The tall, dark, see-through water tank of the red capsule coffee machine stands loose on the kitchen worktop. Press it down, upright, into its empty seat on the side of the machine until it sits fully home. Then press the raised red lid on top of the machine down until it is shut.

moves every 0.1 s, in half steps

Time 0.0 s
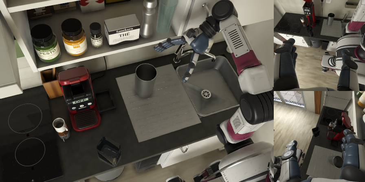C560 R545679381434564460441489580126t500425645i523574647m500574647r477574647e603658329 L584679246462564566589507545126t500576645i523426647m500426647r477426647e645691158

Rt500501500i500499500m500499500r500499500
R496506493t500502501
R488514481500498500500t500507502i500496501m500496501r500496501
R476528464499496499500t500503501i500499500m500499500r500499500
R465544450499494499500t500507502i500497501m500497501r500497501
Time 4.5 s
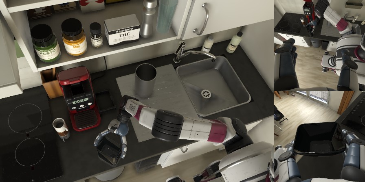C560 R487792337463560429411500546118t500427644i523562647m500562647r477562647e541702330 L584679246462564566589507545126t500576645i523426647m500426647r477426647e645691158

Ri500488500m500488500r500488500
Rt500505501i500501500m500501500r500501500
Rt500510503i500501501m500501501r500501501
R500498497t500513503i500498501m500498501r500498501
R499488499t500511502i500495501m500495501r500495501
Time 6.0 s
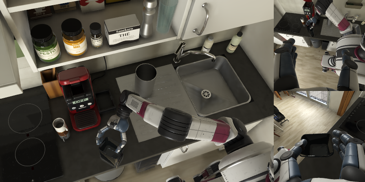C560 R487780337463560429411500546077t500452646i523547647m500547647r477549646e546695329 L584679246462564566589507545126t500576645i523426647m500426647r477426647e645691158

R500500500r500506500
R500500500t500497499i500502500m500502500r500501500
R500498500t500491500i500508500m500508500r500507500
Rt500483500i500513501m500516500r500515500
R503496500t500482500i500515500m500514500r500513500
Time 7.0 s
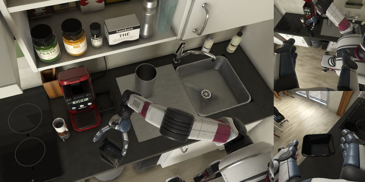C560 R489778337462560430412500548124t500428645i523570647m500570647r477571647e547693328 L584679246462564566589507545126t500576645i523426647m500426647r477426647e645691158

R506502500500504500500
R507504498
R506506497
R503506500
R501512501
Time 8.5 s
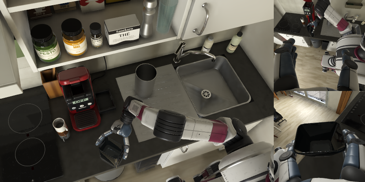C560 R490792336460560430413500550125t500427645i523570647m500570647r477571647e542700330 L584679246462564566589507545126t500576645i523426647m500426647r477426647e645691158

Ri500495500m500498500r500495500
Ri500489500m500501500r500489500
Ri500489500r500489500
Ri500490499r500490499
Rt500501501i500495500r500494500
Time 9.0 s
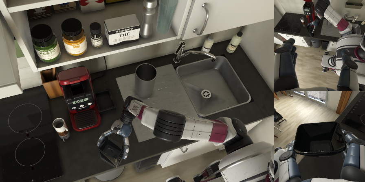C560 R490792336460560430413500550126t500427645i523559647m500572647r477559647e542700330 L584679246462564566589507545126t500576645i523426647m500426647r477426647e645691158

Rt500514504i500497501m500492502r500497501
Rt500527505i500492502m500486503r500493502
Rt500534504i500486502m500483504r500487502
R499500499t500526503i500483502r500483502
R499492499t500522501i500479501m500487502r500479501
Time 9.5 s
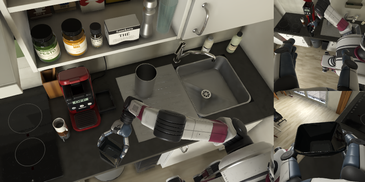C560 R490792336460560430413500550104t500442648i523559647m500564648r477559647e542700330 L584679246462564566589507545126t500576645i523426647m500426647r477426647e645691158

R499482499m500487502
R500470500i500479501
R501468501t500521501m500491502r500479501
R501478501
Re500500494
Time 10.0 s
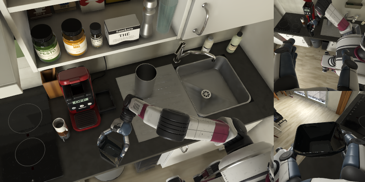C560 R490787336460560430413500550101t500441647i523558647m500560649r477558647e544697329 L584679246462564566589507545126t500576645i523426647m500426647r477426647e645691158

hold
hold
R502494516500504500500
R504490534500510500500
R504486556499516501500
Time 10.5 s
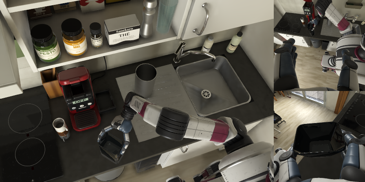C560 R490786341457560432416500554101t500441647i523557648m500559649r477557647e544696330 L584679246462564566589507545126t500576645i523426647m500426647r477426647e645691158

R505484573499522501500e502490532
R504480589501528501500i500480500m500494501e504492537
R506478596501530501500e505490541
R506478599500530500500e506490547
R504478600499530501500e506490547
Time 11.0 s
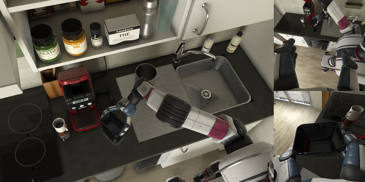C560 R491781366441559445432500573101t500441647i523557647m500559648r477557647e545694341 L584679246462564566589507545126t500576645i523426647m500426647r477426647e645691158

R504478600499532501500e507492545
R504478600501532501500e507494542
R499480600501530501500e505500541
R489484599500528500500e503506544
R474492597500528500500e497514544
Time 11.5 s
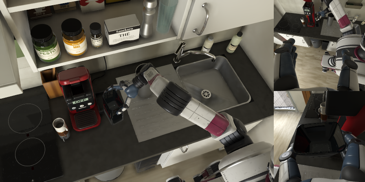C560 R491777390429558461452500588101t500441647i523557647m500559648r477557647e547693353 L584679246462564566589507545126t500576645i523426647m500426647r477426647e645691158

R463498592501526501500e494520541
R463502580500520503500e493526540
R465506569500516503500e491530538
R469508556501510501500
R474510545501506501500
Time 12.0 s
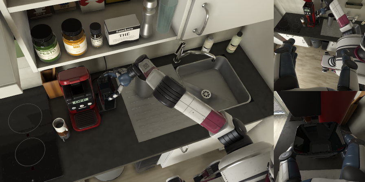C560 R481779413423558474468499595101t500441647i523557647m500559648r477557647e545700363 L584679246462564566589507545126t500576645i523426647m500426647r477426647e645691158

R480510536
R485508527
R493504516500502500500
hold
R501496499
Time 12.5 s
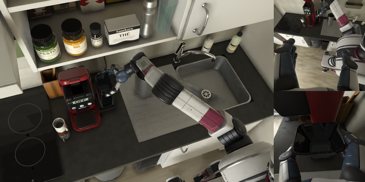C560 R478781418422558475469500595101t500441647i523557647m500559648r477557647e544704369 L584679246462564566589507545126t500576645i523426647m500426647r477426647e645691158

Rt500521501i500479501m500495501r500479501
hold
hold
R497500497501500501500
R493502499
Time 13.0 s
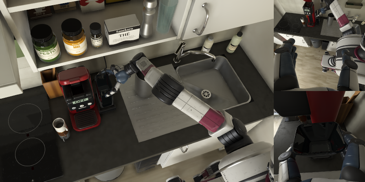C560 R477781418422558476469499595101t500440646i523557648m500559649r477557648e544704369 L584679246462564566589507545126t500576645i523426647m500426647r477426647e645691158

R493506499
R500510500
R503514500
R503518500e493514499
R501520499
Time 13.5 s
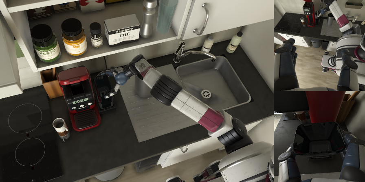C560 R477786418422558476469499595101t500440646i523556648m500559649r477557648e543707369 L584679246462564566589507545126t500576645i523426647m500426647r477426647e645691158

R501522499
R501520501
R501514501
R501510499
R501506499
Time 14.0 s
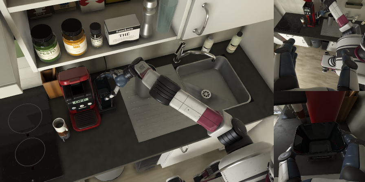C560 R476790418422557476469499595101t500440646i523557648m500559649r477557648e542710371 L584679246462564566589507545126t500576645i523426647m500426647r477426647e645691158

hold
R503502500
hold
hold
hold
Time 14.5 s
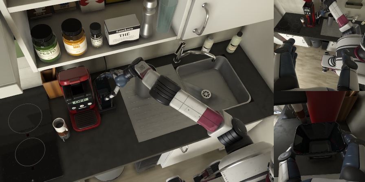C560 R476790417422557476469499595101t500440646i523557648m500559649r477557648e542710371 L584679246462564566589507545126t500576645i523426647m500426647r477426647e645691158

R501504501t500511502i500490501m500498501r500490501
R501504501501500499500t500501500i500500501m500500501r500500501
Rt500499500i500502500m500501500r500502500
Rt500497500i500502500m500502500r500502500
Rt500497500i500503500m500502500r500503500
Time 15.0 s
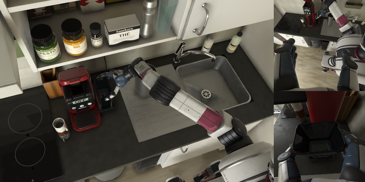C560 R476790418422558476469498595106t500438646i523559648m500562648r477559648e542710370 L584679246462564566589507545126t500576645i523426647m500426647r477426647e645691158

Rt500491500i500508500m500508500r500509500
Rt500490499i500509499m500511499r500509499
Ri500507499m500511498r500507499
Rt500497499i500504499m500505499
Rm500500499
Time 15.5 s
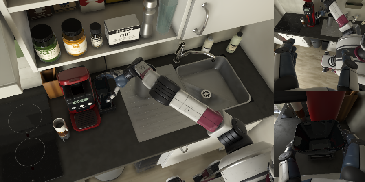C560 R477791418422558476469498595126t500428645i523568647m500574647r477568647e542710370 L584679246462564566589507545126t500576645i523426647m500426647r477426647e645691158

R504492501t500501500m500497500r500501500
R511478503m500496500
R520458505
R530436509e515460490
R539418512e521452484
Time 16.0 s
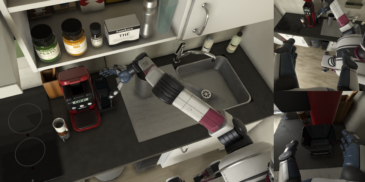C560 R481782419422558476469498595124t500428645i523569647m500570647r477570647e545704369 L584679246462564566589507545126t500576645i523426647m500426647r477426647e645691158

R543408510500502500500e526444481
R534424508e529448489
R518462504e529462508
Re527474520
R501488493500500503500t500507500i500493500m500494500r500494500e527470509
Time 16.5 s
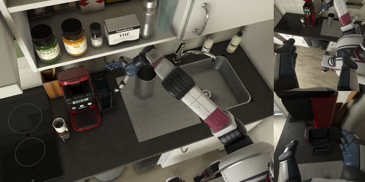C560 R488768421422558477471498596124t500428645i523569647m500570647r477570647e552693368 L584679246462564566589507545126t500576645i523426647m500426647r477426647e645691158

R508452469502504504500t500512500i500488500m500489500r500489500
R514424444503510503500i500489500m500489500r500489500
R511418425503512503500t500508499i500489499m500490499r500490499
R505424416503514506500t500506500i500496500m500490500r500490500e531448392
R502430416503514506500t500505500i500495500m500496500r500496500e534458386
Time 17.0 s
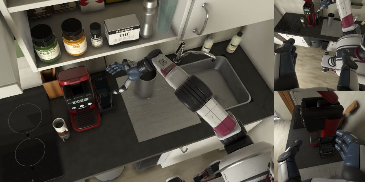C560 R490751406418555485479495598096t500441645i523554646m500555647r477554647e560678349 L584679246462564566589507545126t500576645i523426647m500426647r477426647e645691158

R500430415503514506500t500506500i500496500m500495500r500496500e541466387
R499428414503514506500t500498500i500497500m500499500r500499500e546474387
R493428417503514506500t500507501i500493500m500493500r500493500e548486388
R479426423502514507500t500503500i500498500m500499500r500498500e550492401
R463426432502516507500i500498500m500499500e544500415
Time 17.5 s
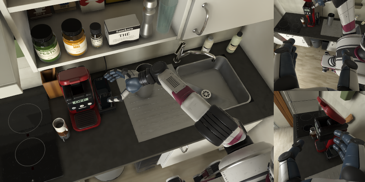C560 R487729382413550500495491599084t500447646i523549646m500549647r477548647e572672319 L584679246462564566589507545126t500576645i523426647m500426647r477426647e645691158

R445428445504518507500t500513499i500495500m500494500r500495500
R429432455504518507500t500501499i500501500m500501500r500501500
R417436466503518508500i500502500
R410442476503518508500e487512490
R406450483503516508500
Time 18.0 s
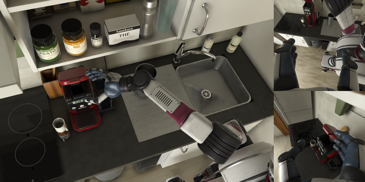C560 R466712373412544516512488599083t500449645i523549647m500550647r477549647e573676307 L584679246462564566589507545126t500576645i523426647m500426647r477426647e645691158

R406466491503512506500t500499500
R409492497502506504500
R431520495
R471542484
R502554472e496518472
